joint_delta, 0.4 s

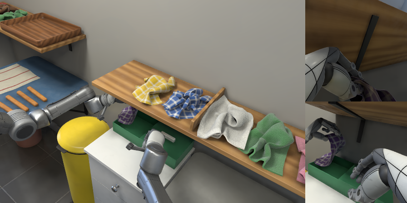R joints 54 58 -81 100 3 -16 104, 691 -121 892, 15 50 -85, 91 26 31, 22, tips 15 31 134, 25 70 136, 6 69 135, -11 44 71. L joints 40 10 6 57 131 -49 -116, 833 73 963, 73 -67 -15, -3 19 -98, 0, tips 16 -38 134, 26 -51 134, 7 -50 135, -11 -47 60. Torso joints 725. Base. Camera 162 -571 1637, 62 51 -60, 67 -74 7

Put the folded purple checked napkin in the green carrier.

R500500500500500500500499t500500500i500500500r500500500 L521513455488456508523500t501491497i498504498m499505498r500500500 B500500500
